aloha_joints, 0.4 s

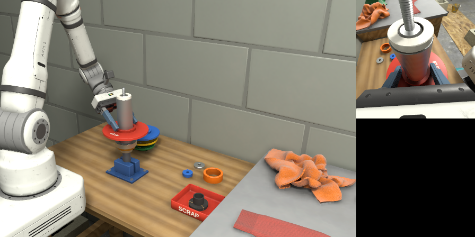R joints -18 21 132 -48 68 -26, 388 -55 184, -15 -78 -61, -98 19 0, 67. Torso joints 402. Camera -396 -773 643, 77 50 -38, 55 -83 2
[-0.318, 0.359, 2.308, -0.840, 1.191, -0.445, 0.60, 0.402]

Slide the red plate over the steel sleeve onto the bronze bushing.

[-0.323, 0.415, 2.315, -0.858, 1.155, -0.391, 0.51, 0.403]
